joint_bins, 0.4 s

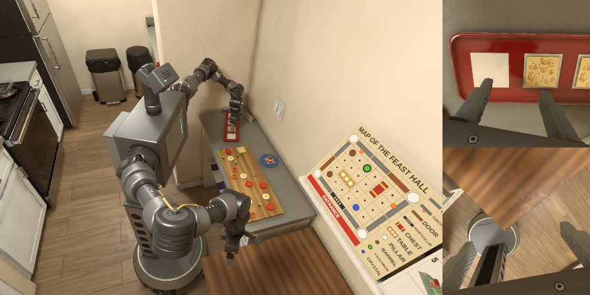R joints -56 134 48 119 -65 12 157, 457 -349 261, 0 0 -100, 0 -100 0, 110. L joints 79 85 -111 94 -58 -3 -86, 323 627 65, 0 0 -100, 7 100 0, 61. Torso joints 927. Base. Camera 461 -805 1217, -11 72 -69, 98 19 4

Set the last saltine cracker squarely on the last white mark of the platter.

128 128 128 129 128 128 128 255 149 110 106 152 127 114 112 141 128 128 128 128
